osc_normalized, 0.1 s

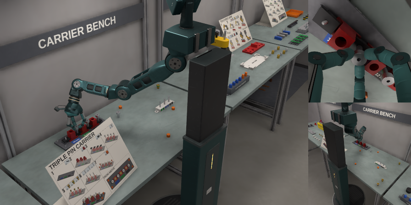R 522 347 73, 0 0 -100, 28 -96 0, 20, tips 0 -19 151, 15 9 150, -17 10 150. Base. Camera -882 1165 1174, 59 -62 -52, -73 -69 -1

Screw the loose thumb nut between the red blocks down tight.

[-0.003, -0.005, -0.001, -0.003, 0.001, -0.344, 0.93, 0.000, 0.000, 0.000, 0.000, 0.000, 0.000, 0.000, 0.000, 0.000, 0.000, 0.000, 0.000]
